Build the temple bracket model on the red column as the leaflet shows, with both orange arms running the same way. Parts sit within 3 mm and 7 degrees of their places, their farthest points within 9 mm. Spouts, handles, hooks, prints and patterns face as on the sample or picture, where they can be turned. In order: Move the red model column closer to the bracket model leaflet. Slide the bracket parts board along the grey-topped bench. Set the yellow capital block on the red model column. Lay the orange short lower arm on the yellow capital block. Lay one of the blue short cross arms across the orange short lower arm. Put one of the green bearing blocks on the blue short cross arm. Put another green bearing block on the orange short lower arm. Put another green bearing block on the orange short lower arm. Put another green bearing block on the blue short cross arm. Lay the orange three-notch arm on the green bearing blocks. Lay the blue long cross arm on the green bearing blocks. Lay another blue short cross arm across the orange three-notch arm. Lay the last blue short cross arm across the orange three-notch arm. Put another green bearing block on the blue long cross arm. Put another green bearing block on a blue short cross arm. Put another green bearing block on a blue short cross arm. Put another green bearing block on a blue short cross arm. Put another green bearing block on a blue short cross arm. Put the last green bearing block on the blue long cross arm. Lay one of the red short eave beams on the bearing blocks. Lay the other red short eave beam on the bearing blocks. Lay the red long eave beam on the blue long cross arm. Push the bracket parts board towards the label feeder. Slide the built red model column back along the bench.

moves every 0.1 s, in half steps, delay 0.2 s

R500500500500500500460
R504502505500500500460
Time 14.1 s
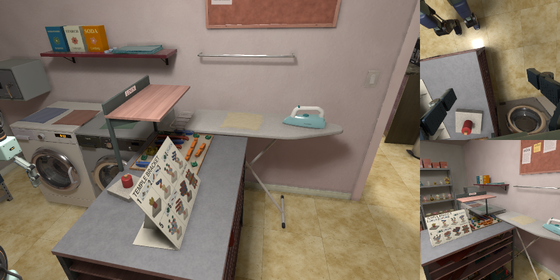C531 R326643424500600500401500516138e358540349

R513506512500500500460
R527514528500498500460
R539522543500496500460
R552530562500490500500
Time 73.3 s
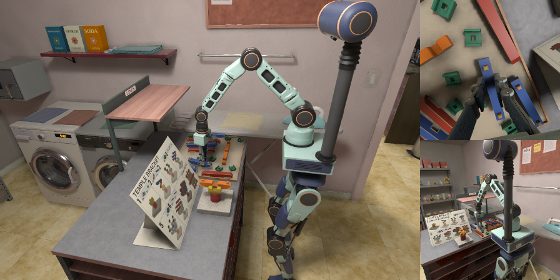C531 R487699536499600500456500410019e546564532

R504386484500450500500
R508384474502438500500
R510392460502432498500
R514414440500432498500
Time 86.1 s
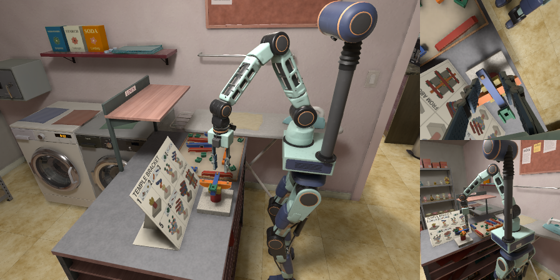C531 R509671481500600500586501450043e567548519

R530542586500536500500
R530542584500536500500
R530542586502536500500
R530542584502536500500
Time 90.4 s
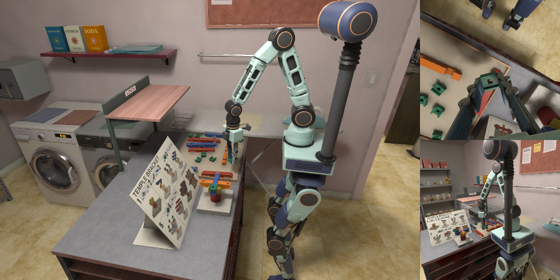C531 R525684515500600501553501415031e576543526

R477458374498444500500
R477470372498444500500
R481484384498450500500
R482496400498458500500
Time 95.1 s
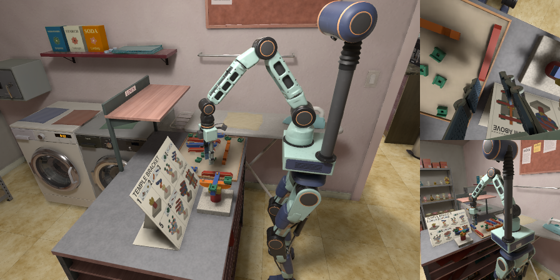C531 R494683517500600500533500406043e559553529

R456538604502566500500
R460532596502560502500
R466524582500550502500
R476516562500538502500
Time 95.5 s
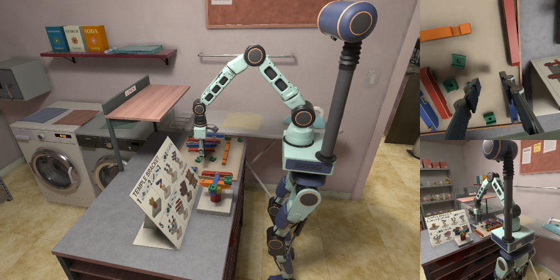C531 R485692539501600500484500401043e550560535

R484510542502526500500
R492504518502512500500
R496500506
hold
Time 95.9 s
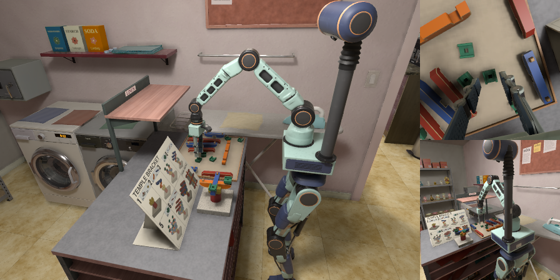C531 R480695551501600500459500409043e545566540

hold
hold
R498510498
R496522498500502500500
R496534500
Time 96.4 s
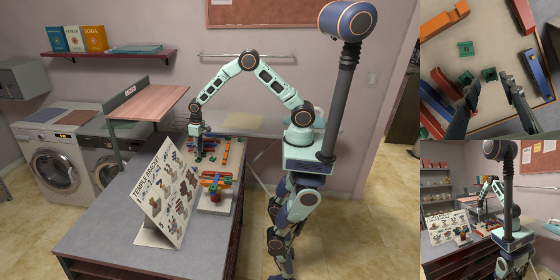C531 R480695552500600500459500409043e545566540

R498540500
R500536500
R500528500
R500520500
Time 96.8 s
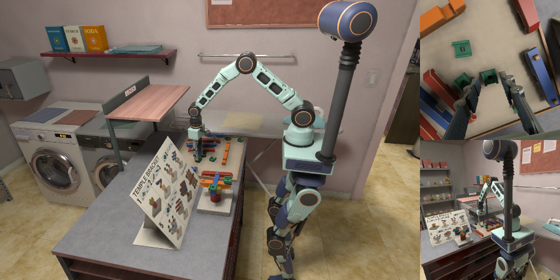C531 R480702552500600500458500409043e542570540

R500510500
R500504500
hold
hold
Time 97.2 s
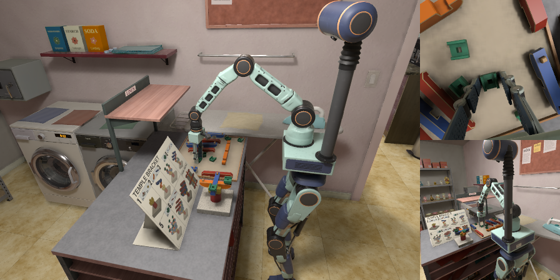C531 R480706552500600500458500409043e540573541

hold
R500500500500500500479
hold
hold
hold
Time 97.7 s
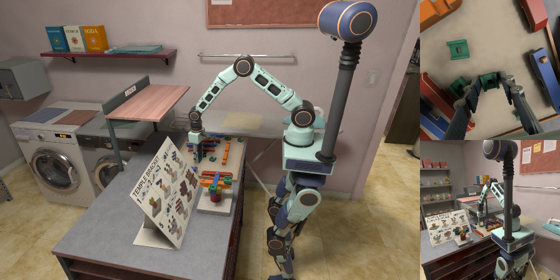C531 R480707552500600500458500409043e540573541

hold
hold
R500492500
R500480500
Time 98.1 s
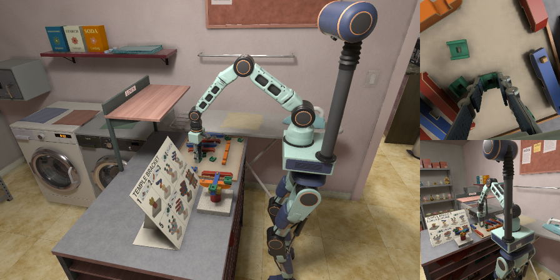C531 R480707552500600500458500409031e540573541

R500460492
R502438482
R506424456500496500500
R510418426500494500500
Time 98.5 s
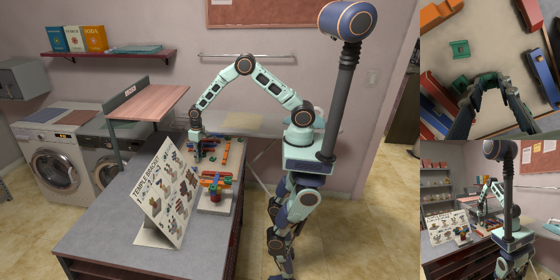C531 R480704552500600500458500409031e542570540

R512422400500492498500
R513434386500490498500
R513446380500490498500
R513452376500490498500
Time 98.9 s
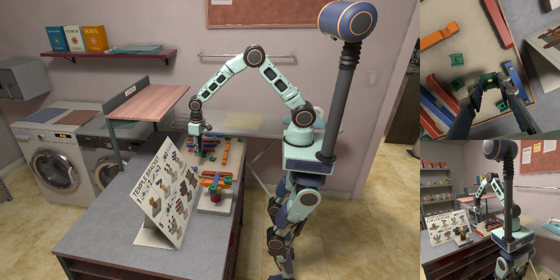C531 R481685536500600500462500408031e550560531

R515458374500490498500
R515464372498490500500
R513472370498490500500
R513480368500490500500
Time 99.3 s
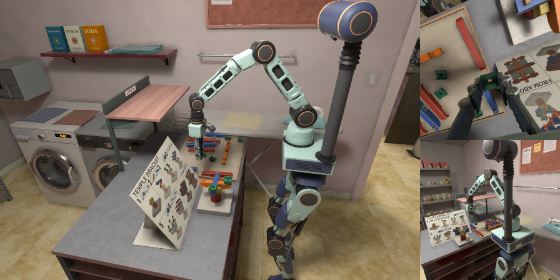C531 R484674510500600501469501405031e556554520

R513492380500492500500
R512502396498492500500
R508506424498494500500e488514478
R504506452
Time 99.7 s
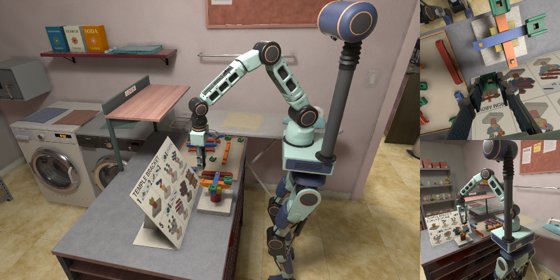C531 R487670482500600501476501403031e557554510

R502504476498498500500
R502500490
hold
R500500500
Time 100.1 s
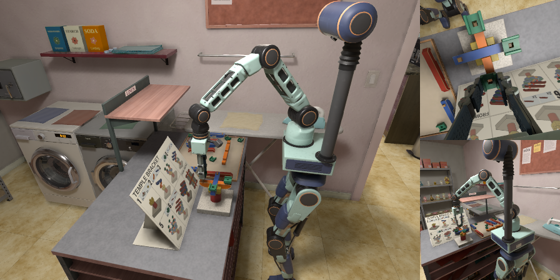C531 R488671470500600501479501402031e555557506

hold
R498506500
R498514500
R498518500
R498516500
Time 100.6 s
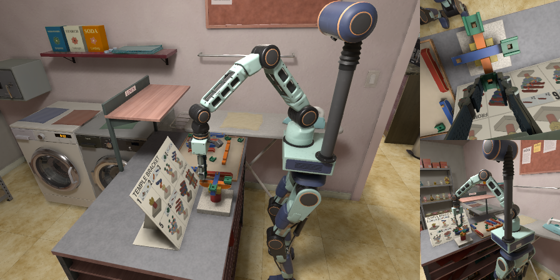C531 R488671470500600500479500402031e555557506

R500512500
R500508500
R500504500
hold
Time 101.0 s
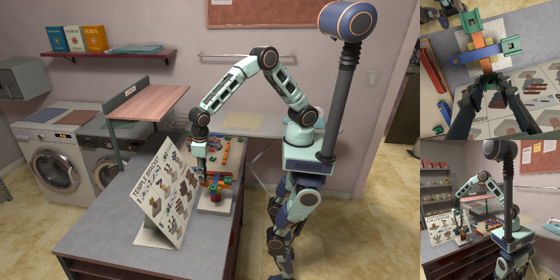C531 R488674470500600500479500402031e553558505

hold
hold
R500502500500500500515
hold
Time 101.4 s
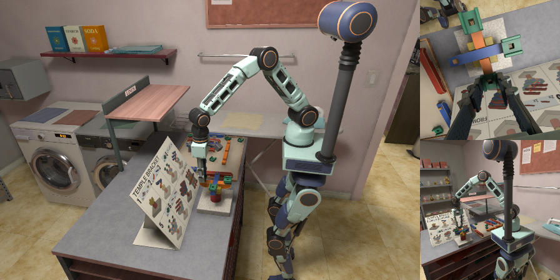C531 R488675470500600500479500402031e553558505

hold
hold
hold
R500498500
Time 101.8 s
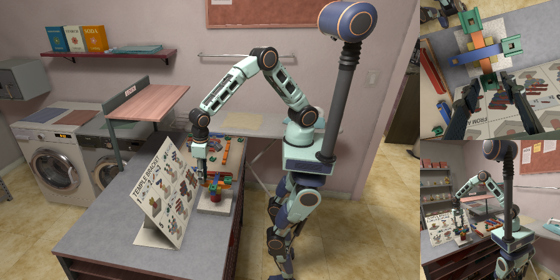C531 R488675470500600500479500402046e553558505

R500492500
R500482500
R502468504
R502454512
R504458530500502500500
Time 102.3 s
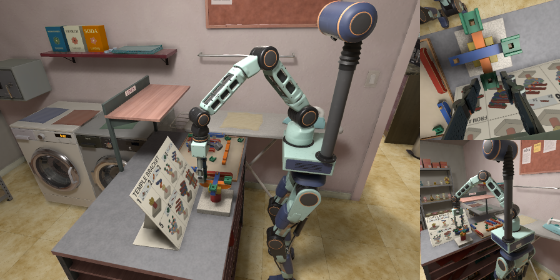C531 R488673470500600500479500402046e554557505

R508474552
R512500578500506500500
R514524600500510500500
R515542612500514498500
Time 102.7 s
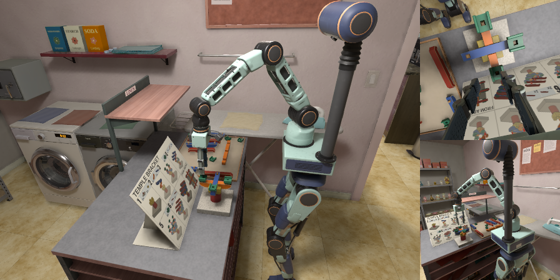C531 R489665476500600500478500402046e559553509

R515552612500514498500
R517556612502514500500
R517558614502516500500
R517556612500516500500
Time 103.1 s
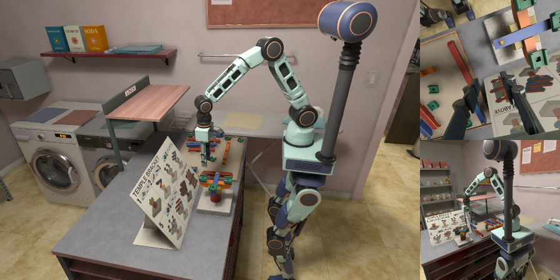C531 R492673499500600500469500405046e561551517

R517556616500516500500
R517550614500514500500
R517544614502514500500
R517538606502514500500
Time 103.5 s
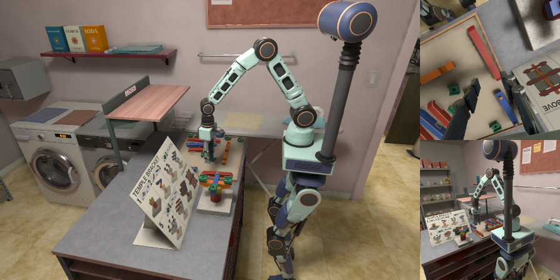C531 R495684521500600500460500408046e558553526

R512528590502512502500
R510520568500508502500
R506510542500504500500
R504504524
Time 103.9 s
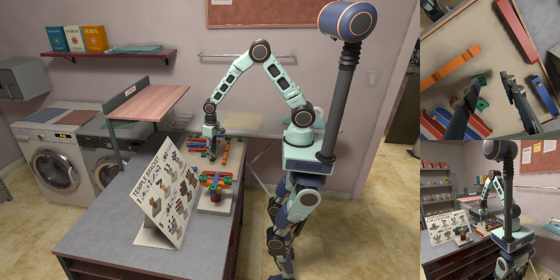C531 R499693544500600500450500413046e555556536

R500502508
hold
hold
hold
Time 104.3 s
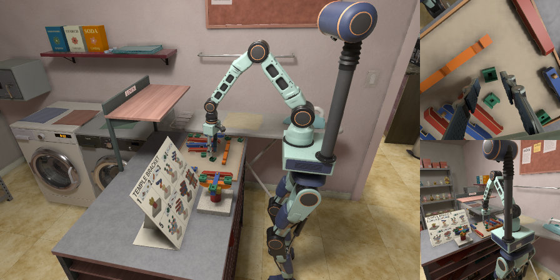C531 R501696553500600500448500415046e555557539

R500508500
R500520500
R500532500500502500500
R500538500
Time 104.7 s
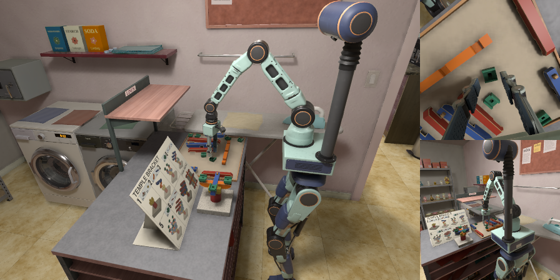C531 R501697553500600500448500415046e554558539

R500536500
R500530500
R500518498
R500510498
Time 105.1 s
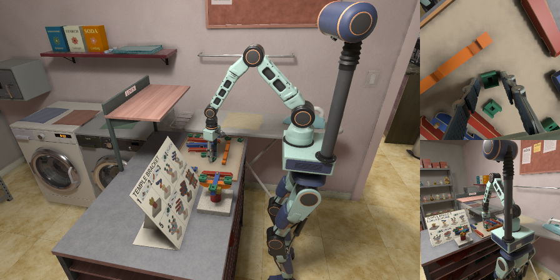C531 R501704553500600500447500415046e550562540

R500504500
hold
hold
hold
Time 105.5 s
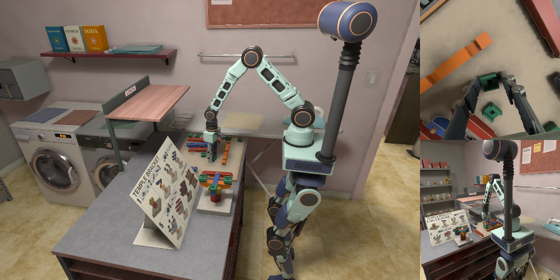C531 R501706553500600500447500415046e548563540

R500500500500500500476
hold
hold
hold
hold
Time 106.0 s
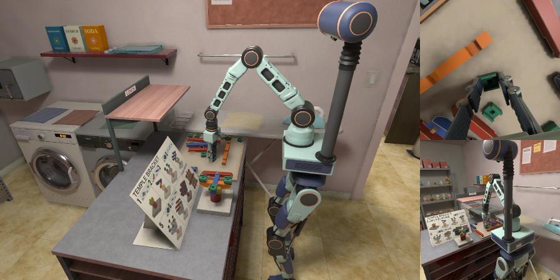C531 R501706553500600500447500415032e548563541

hold
R500494500
R500484500
R500466496
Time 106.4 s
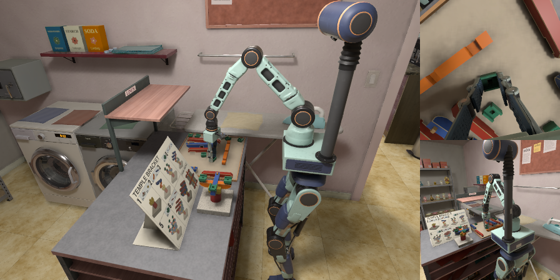C531 R501706553500600500447500415031e548563541

R502444488500498500500
R502428468500494500500
R504418442500492500500
R506420418502488498500
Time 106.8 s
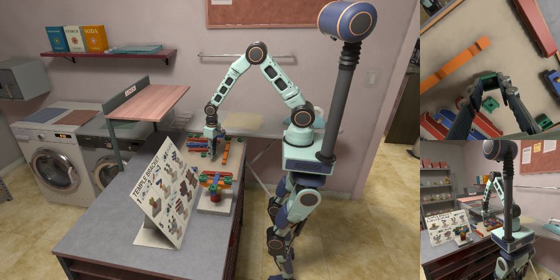C531 R501699551500600500448500415031e553559539

R506430400502486498500
R505442390500484500500
R507450388498484500500
R507456386498484498500
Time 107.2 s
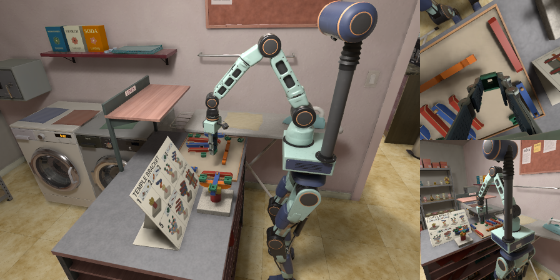C531 R501681532500600501456501410031e564550529

R505462382498484498500
R505472380500484498500
R507482382500484500500
R507490392498486500500
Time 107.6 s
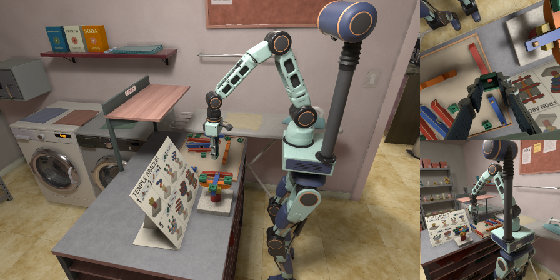C531 R503672507500600501468501405031e570546520

R506500410498488500500
R502506434498492500500
R502508456498494500500
R502504478
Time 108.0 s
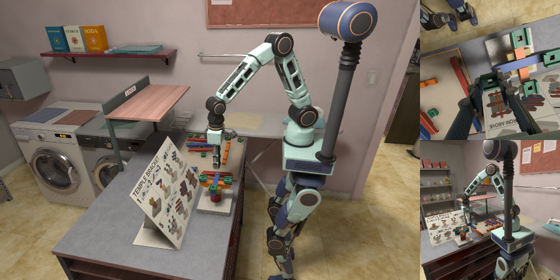C531 R504670485500600501477501403031e569547513

R502502492
hold
hold
R500506502
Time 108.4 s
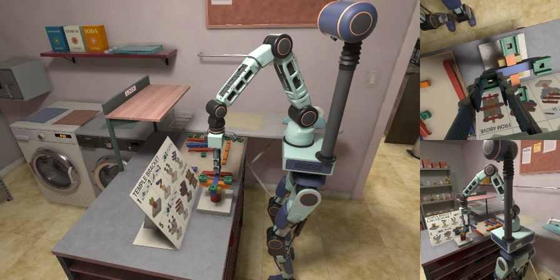C531 R504671480500600500479500402031e568548511

R500514502
R498516500
R498514500
R500510500
hold
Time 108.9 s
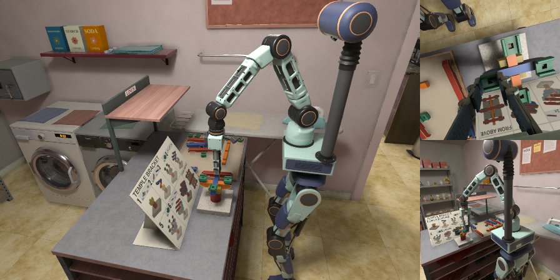C531 R504673481500600500479500402031e566549511

R500502500
hold
hold
R500502500500500500511
hold
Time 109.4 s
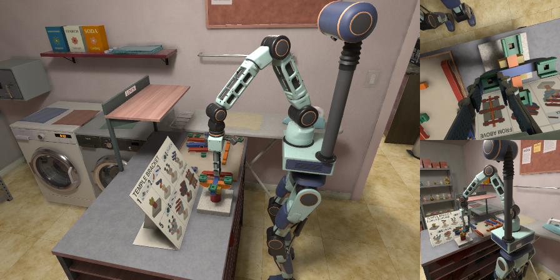C531 R504675481500600500479500402031e566549511

R500500500
hold
hold
R500498500
R500492500
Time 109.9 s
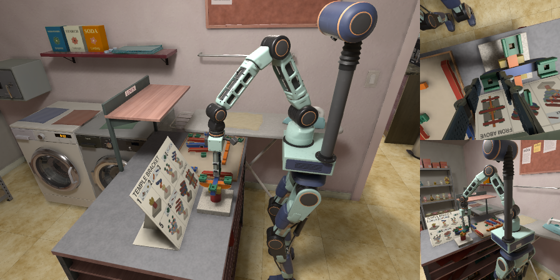C531 R504675481500600500479500402042e566549511

R500482500
R500470504
R502454510500498500500
R506458528500492500500
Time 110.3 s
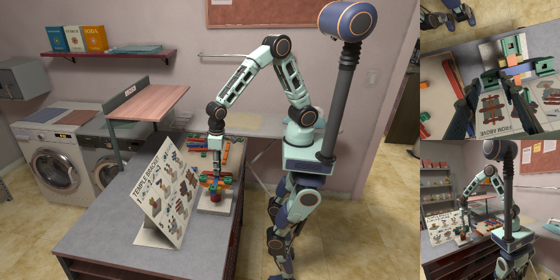C531 R504672481500600500479500402042e567548511

R510474554500484500500
R514502578500470500500
R518526598502454500500
R521542608502440500500
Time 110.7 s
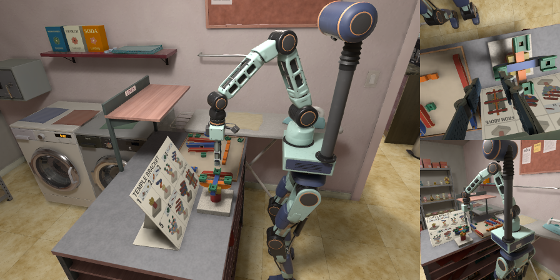C531 R505665487500600500485500401042e573545515

R521552608502434498500
R521556610502432500500e484506550
R521556610502432500500e482510554
R521556612500432500500
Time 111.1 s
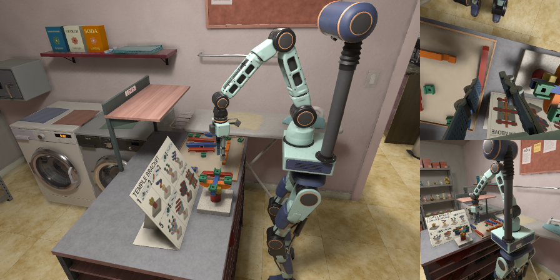C531 R510675512500600500532500405042e574544522

R521554610500432500500
R521550612502432500500
R521544614502432500500
R520538604502438500500
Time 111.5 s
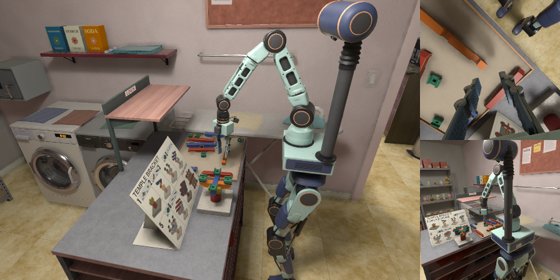C531 R515685533500600499570499428042e570547535

R516528588502448502500
R512518566502460502500
R508510546502474500500
R504506524502486500500
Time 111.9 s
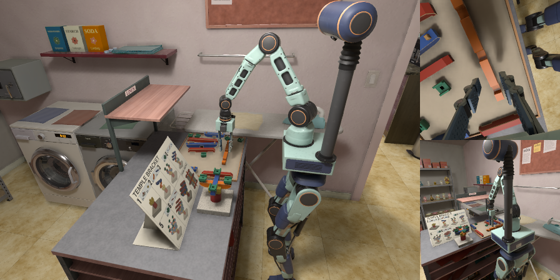C531 R519694557500600499595500470042e570551550

R502502508
hold
R500500500502500500500
hold
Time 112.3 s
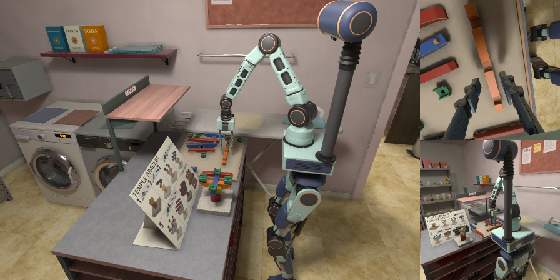C531 R520695562500600500598500479042e570553554

hold
R500508500500500500492
R500518498
R500528498
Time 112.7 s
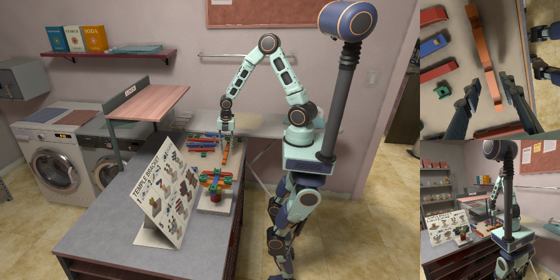C531 R520695562500600500598500479042e570553554

R500534498
R500532500
R500526500
R498516500
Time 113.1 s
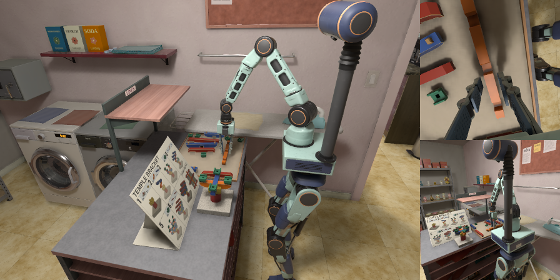C531 R520702561500600500598500479034e566556555

R500508500
hold
hold
R500500500
